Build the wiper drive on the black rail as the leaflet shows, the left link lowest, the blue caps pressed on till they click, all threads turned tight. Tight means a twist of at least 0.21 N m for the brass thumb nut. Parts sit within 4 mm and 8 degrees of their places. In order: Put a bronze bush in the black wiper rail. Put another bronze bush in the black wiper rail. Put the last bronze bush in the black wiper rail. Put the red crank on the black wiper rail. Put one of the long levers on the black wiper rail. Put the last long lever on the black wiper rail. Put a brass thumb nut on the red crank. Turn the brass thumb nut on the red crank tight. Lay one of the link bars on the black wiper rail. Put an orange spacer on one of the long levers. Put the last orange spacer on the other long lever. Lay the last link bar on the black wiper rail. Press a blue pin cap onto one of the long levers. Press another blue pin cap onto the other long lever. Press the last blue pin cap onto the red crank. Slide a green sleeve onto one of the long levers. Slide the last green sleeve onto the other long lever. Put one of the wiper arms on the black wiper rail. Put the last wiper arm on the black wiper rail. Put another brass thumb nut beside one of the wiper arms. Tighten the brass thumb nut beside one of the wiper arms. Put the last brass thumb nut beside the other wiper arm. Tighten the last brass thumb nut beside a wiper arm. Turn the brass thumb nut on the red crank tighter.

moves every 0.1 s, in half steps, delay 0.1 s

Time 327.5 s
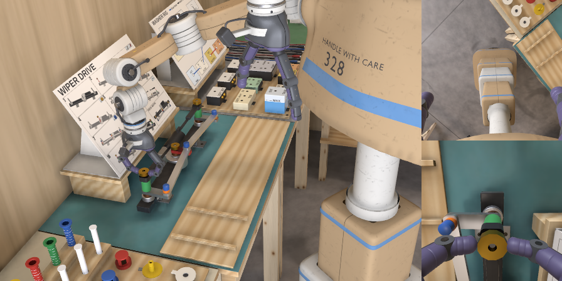C532 R442696522500600500407500537030t500477630i500522631e479608555 L519595436500600500446500584126t500575646i500426647e581525424

Ri500502500
hold
R504496502
hold
hold
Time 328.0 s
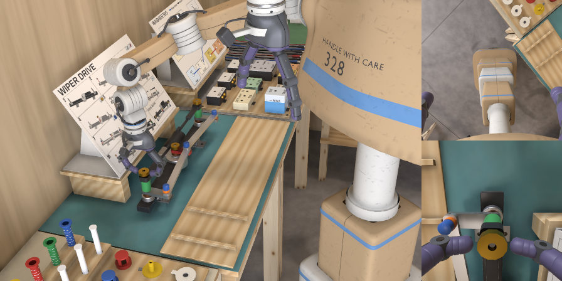C532 R442696522500600500407500537036t500473630i500526630e479608555 L519595436500600500446500584126t500575646i500426647e581525424

hold
R504498500500450500500e498490496
R504496500500400500500
R504494500500380500500
R504496498500380500500
R504496500500382500500
